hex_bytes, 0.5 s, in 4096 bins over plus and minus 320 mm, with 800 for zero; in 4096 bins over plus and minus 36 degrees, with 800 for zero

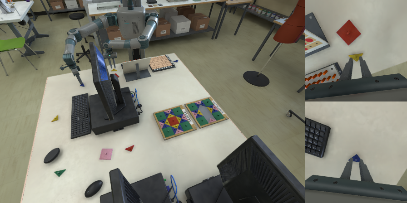R -699 911 1031, 0 100 0, -53 0 85, 26. L -426 911 1272, 0 100 0, -100 0 -9, 26. Base. Camera 959, 0 76 65, 100 0 0

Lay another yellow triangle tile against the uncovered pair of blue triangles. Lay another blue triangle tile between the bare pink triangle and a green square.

7FF7FD864800800800CC47FF807867800800800CC6800800800
